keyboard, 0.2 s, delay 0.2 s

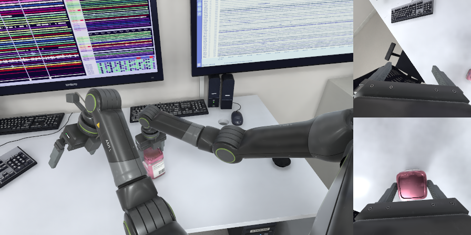R -138 680 689, -10 98 14, 82 0 57, 81. L -311 459 466, -59 81 -1, 51 39 76, 110. Camera 1546, -3 59 81, 100 5 0

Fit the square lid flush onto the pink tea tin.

R> f3 x10
